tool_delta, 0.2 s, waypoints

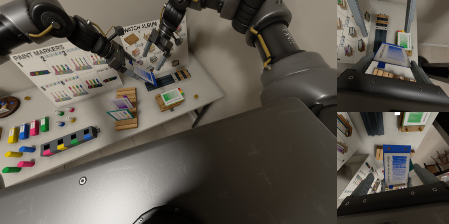R -84 394 467, -52 76 -39, 60 0 -80, 110. L -157 389 412, 55 82 16, 27 1 -96, 99. Base. Head -18 65. Camera 1431, 0 90 43, 100 0 0

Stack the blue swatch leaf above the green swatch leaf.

R500500500500500500500 L504499505517513479495 B500500500
